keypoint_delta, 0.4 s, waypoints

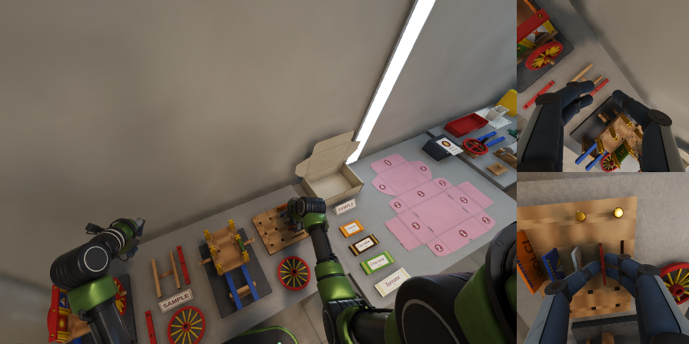R 154 920 447, 4 100 -6, 44 -7 -90, 5, tips 0 -11 146, 12 11 147, -12 11 147. L -364 672 277, -19 94 30, 34 -22 91, 26, tips 0 22 145, 12 -20 146, -12 -21 146. Base. Head -10 51. Camera 1793, 0 78 62, 100 0 0

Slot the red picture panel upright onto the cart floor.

R500496500502500495497501504t500506498i500495499m500496498 L500500500499501496502499504t500500500i500500500m500501500 B500500500
